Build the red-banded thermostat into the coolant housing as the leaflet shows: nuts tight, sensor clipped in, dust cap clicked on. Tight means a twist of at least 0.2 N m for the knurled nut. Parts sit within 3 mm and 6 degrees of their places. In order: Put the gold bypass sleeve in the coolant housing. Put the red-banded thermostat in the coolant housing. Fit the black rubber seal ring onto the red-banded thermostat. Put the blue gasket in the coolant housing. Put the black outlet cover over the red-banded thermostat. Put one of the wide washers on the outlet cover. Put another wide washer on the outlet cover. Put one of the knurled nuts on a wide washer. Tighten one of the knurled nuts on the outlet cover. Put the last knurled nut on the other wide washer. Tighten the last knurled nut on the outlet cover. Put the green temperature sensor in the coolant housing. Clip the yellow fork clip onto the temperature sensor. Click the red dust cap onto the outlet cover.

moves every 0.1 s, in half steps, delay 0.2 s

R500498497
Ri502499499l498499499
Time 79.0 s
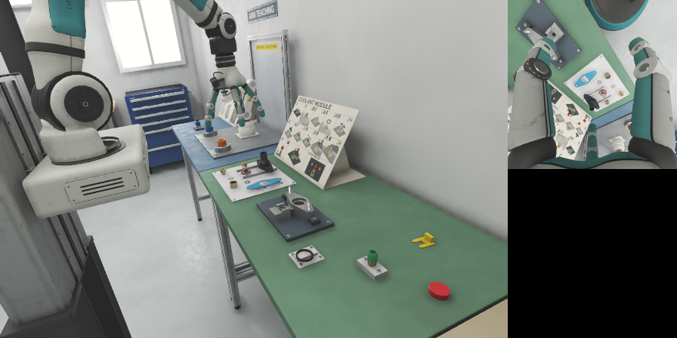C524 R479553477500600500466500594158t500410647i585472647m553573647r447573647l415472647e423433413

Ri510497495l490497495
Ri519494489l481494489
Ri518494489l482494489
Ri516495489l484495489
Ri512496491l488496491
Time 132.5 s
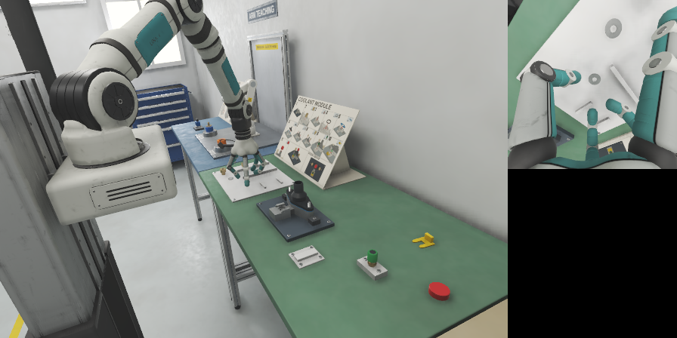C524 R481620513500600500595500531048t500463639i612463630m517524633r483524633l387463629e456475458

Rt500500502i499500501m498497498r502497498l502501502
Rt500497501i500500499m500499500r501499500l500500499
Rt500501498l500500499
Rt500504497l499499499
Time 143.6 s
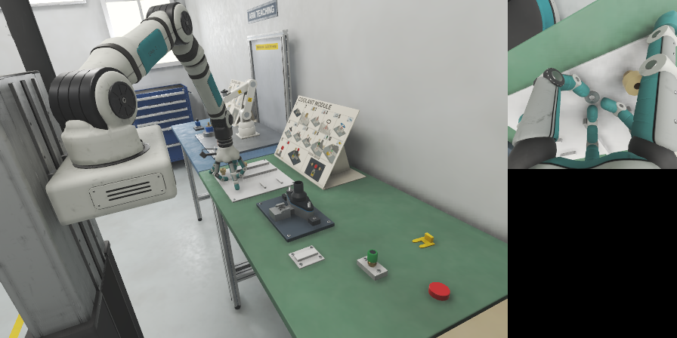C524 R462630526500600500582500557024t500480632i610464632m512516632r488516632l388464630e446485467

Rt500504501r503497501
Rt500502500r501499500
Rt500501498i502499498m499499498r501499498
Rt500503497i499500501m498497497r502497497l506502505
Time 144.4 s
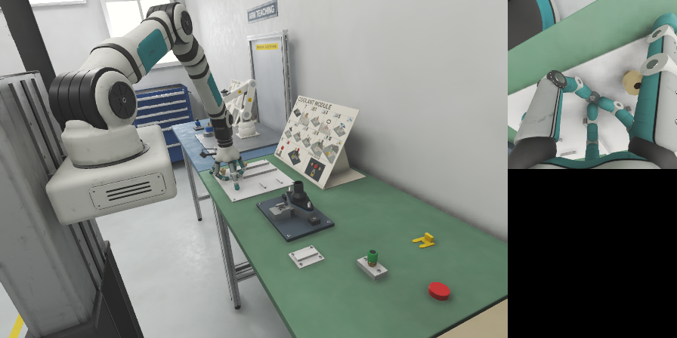C524 R462630526500600500582500557018t500483632i607465634m510514632r490514632l392465633e446485467

hold
hold
R498486499i496501503l506502505
R501472496
R512458479l505501504
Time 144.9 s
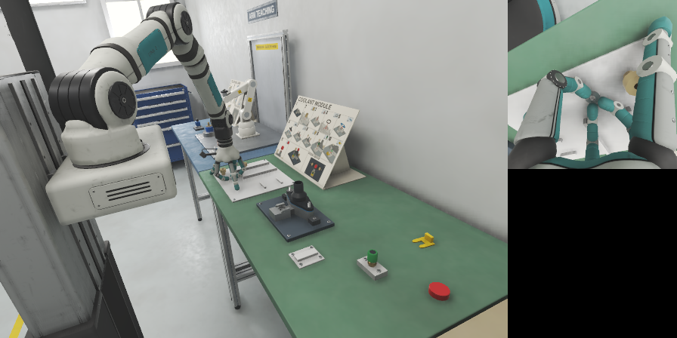C524 R462629526500600500582500557018t500483632i605466636m510514632r490514632l393466635e446484467

R526450460r501497498l501500501
R545452438
R557458420
R565464408
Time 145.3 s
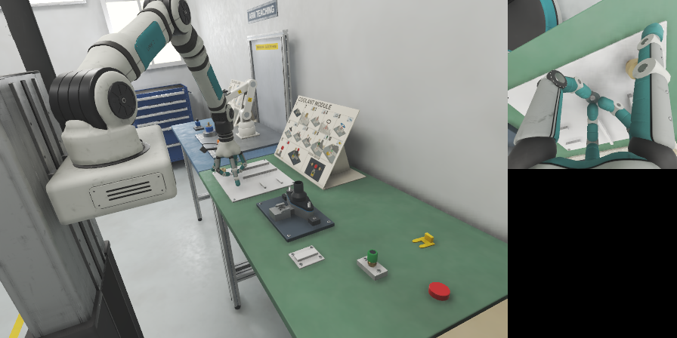C524 R467621521500600500582500557018t500483632i600467640m510514632r490514632l399467639e449475461

R566468404
R567470402
R570470402
R568470401
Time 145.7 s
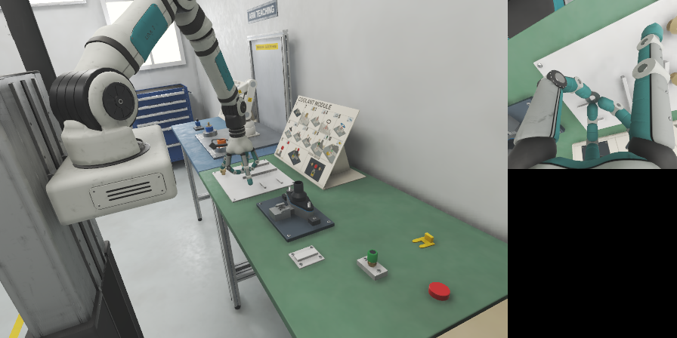C524 R481613501500600500582500557018t500483632i600467640m510514632r490514632l399467639e457464449

R568470401
R570470402
R569470404
R569470404
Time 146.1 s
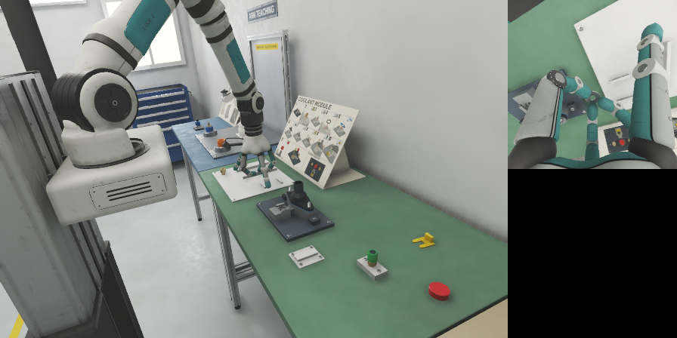C524 R497607481500600501582500557018t500483632i600467640m510514632r490514632l399467639e465457436

R570472402
R570474402
R568478401
R567492402
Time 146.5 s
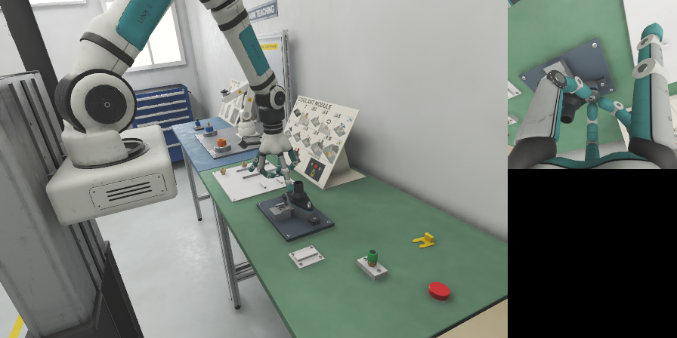C524 R512601460500600501582500557018t500483632i600467640m510514632r490514632l399467639e470452423

R562512411
R546538437
R527556462
R511554483
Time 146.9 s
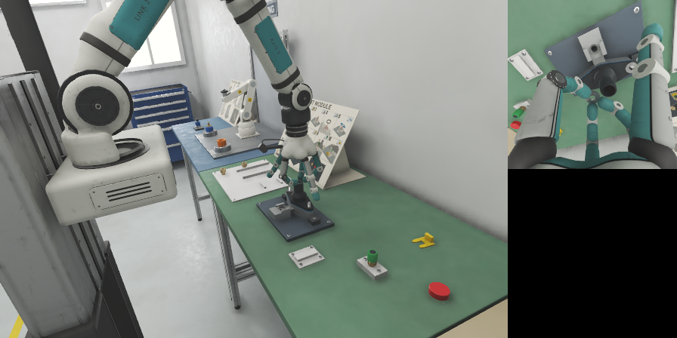C524 R526602440500600501582500557018t500483632i600467640m510514632r490514632l399467639e479454415

R502542494
R498522499
hold
hold
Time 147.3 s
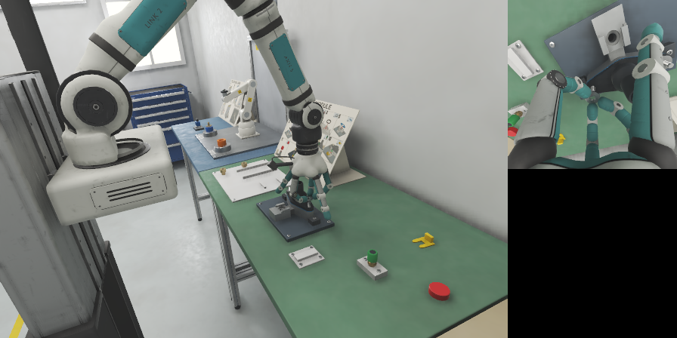C524 R529612437500600500582500557018t500483632i600467640m510514632r490514632l399467639e484460416

hold
R500500497
R500502497
R498506499
R498508499
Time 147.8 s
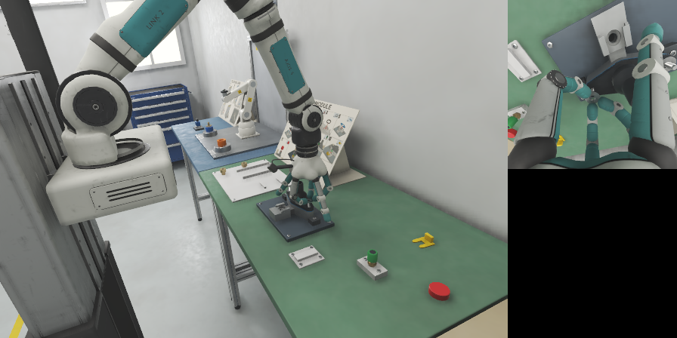C524 R529613437500600500582500557018t500483632i600467640m510514632r490514632l399467639e485461416

R500508497
R500506497
R497506497
R497508497
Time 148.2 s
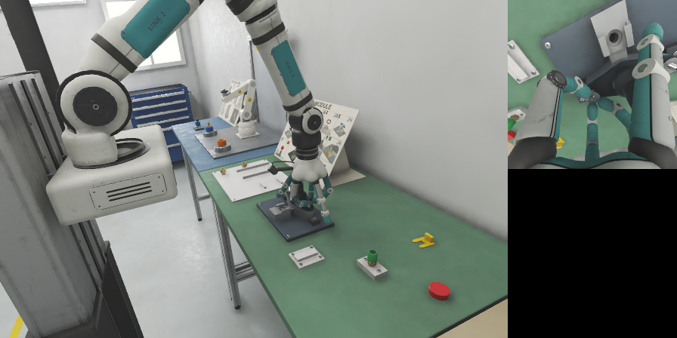C524 R529615438500600500582500557018t500483632i600467640m510514632r490514632l399467639e486462417

R500508497
R500508497
hold
hold
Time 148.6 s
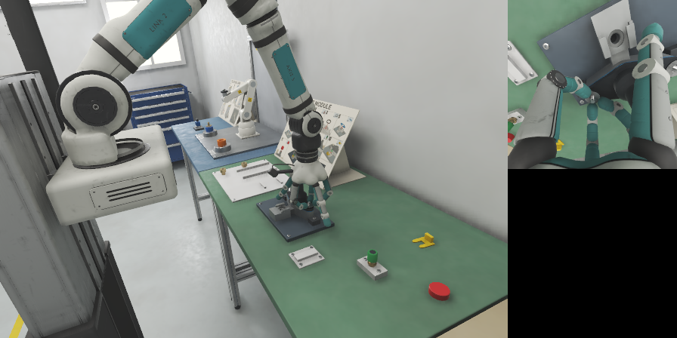C524 R529617438500600500582500557018t500483632i600467640m510514632r490514632l399467639e487464417

hold
Rt500502498i501500499m499499499r500499499
Rt500501500i501500500m500499500r500499500l499500500
Rt500499500m500501500r500501500
Rm501501500r499501500
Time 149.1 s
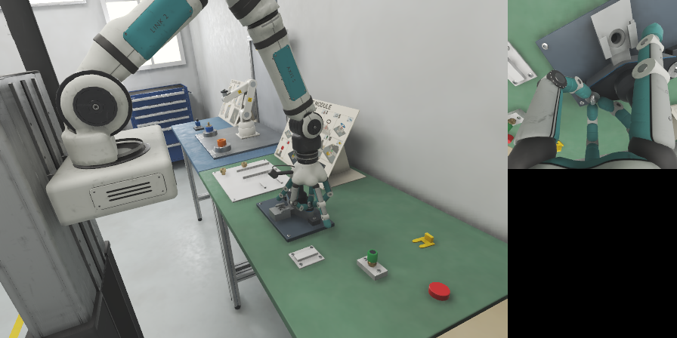C524 R529617437500600500582500557018t500483632i599467640m510514632r490514632l399467639e487464417

Rt500498500m501502500r499502500
Rt500495500i506498496m503504500r497504500l495498496
Rt500495500i509497493m503504500r497504500l492497493
Rt500496500i509497492l491497493
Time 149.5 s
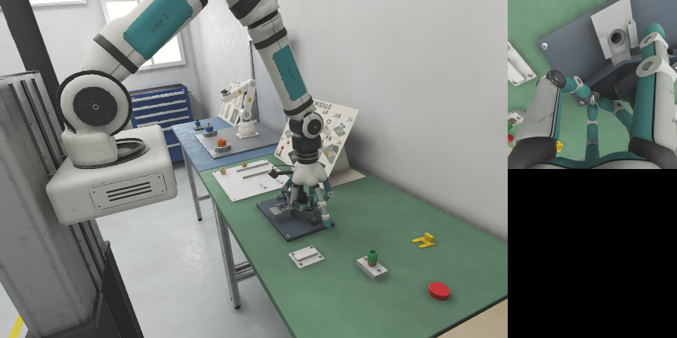C524 R529617437500600500582500557021t500481632i601467639m511515632r489515632l399468639e487464417

R498494499i507498494l493497494
R498482499l495498496
R500468497
R498452496i503499497
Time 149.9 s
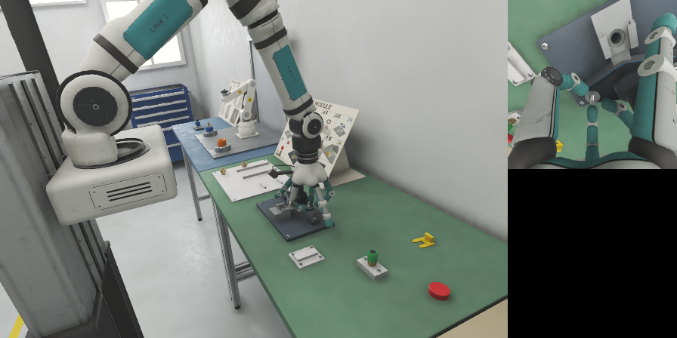C524 R529617438500600500582500557030t500477632i609464633m513518632r487519632l389464631e486463417

R498440496
R498440499l499500499
R498450499
R500470497
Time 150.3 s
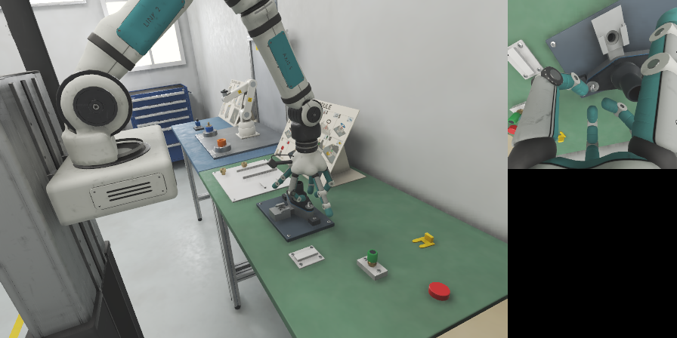C524 R529606437500600500582500557030t500477632i611464631m513519632r486519632l388464630e480455414

Rl498499498
hold
hold
Rm501501501r500501501l499500499
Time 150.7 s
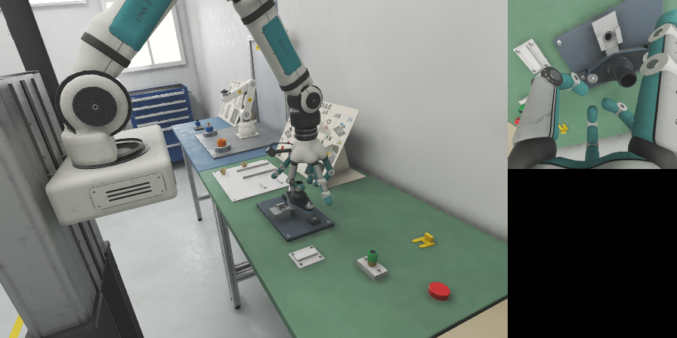C524 R529601437500600500582500557030t500477632i611464631m513519632r486519632l389464630e478453413

Rt500492507m505507507r495507507
Rt500474515m517523516r483523516
Rt500454515m529540515r471540515
Rt500449507m530541507r470541507
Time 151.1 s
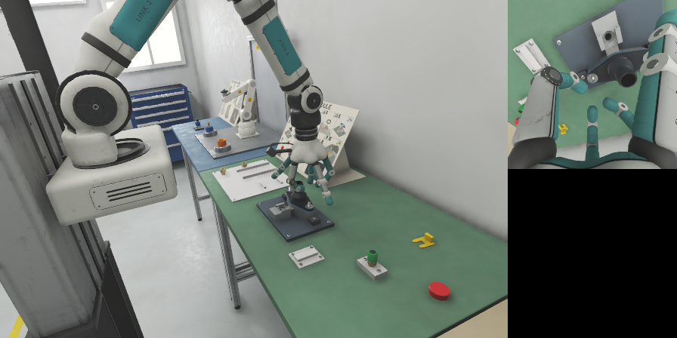C524 R529601437500600500582500557050t500467641i611464631m519527641r481527641l389464631e478453413

Rt500464500m524533498r476532498l498499498
Rt500478497
Rr494508498
hold
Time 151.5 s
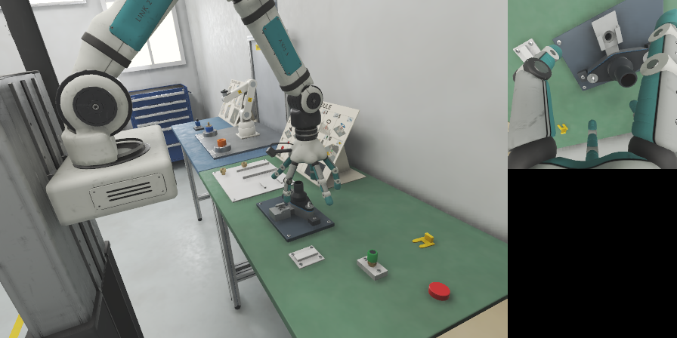C524 R529601437500600500582500557156t500415648i611464631m551570647r449570647l388463630e478453413

Rt500498499
hold
R497496500t500505500m499498500r501499500
R494482508t500509500m497495500r503496500
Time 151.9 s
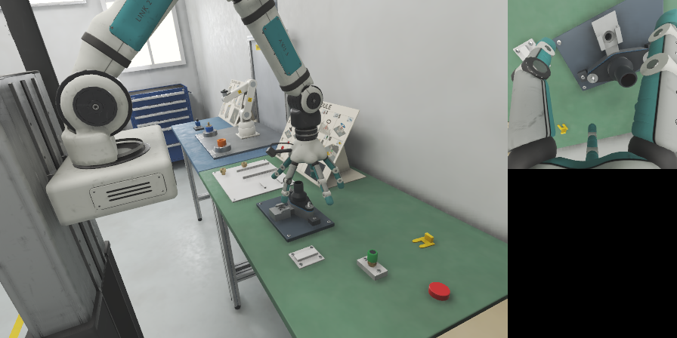C524 R529601437500600500582500557158t500410646i611464631m553573646r447573647l387463629e478453413

R486470522t500511500m495493500r505493500
R472478555t500510500m494492500r506492500
R459496586t500508500m494492500r506492500
R453508602500498500500t500506500m494492500r506492500
